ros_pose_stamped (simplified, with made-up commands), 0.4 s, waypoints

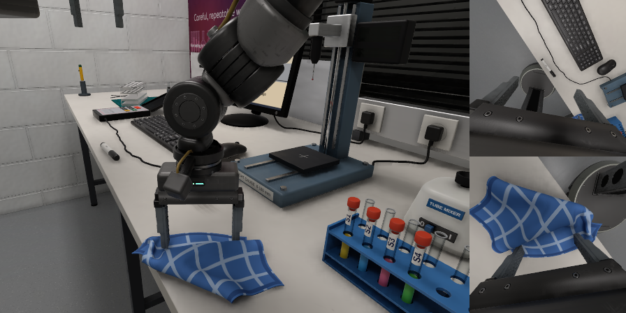R 86 -435 13, 0 0 -100, -27 96 0, 99. L 455 -37 346, 0 0 -100, 0 -100 0, 110. Camera -274 -563 295, 92 19 -35, 22 -98 2
right_pose: {position: {x: 0.0860, y: -0.4350, z: 0.0133}, orientation: {x: -0.137, y: 0.991, z: 0.000, w: 0.002}}
right_gripper: {position: 0.0986}
left_pose: {position: {x: 0.4551, y: -0.0375, z: 0.3461}, orientation: {x: -1.000, y: 0.000, z: 0.001, w: 0.000}}
left_gripper: {position: 0.1100}

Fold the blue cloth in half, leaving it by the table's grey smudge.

right_pose: {position: {x: 0.0714, y: -0.4279, z: 0.0101}, orientation: {x: 0.022, y: 1.000, z: -0.002, w: -0.001}}
right_gripper: {position: 0.0987}
left_pose: {position: {x: 0.4553, y: -0.0383, z: 0.3459}, orientation: {x: -1.000, y: 0.000, z: 0.001, w: 0.000}}
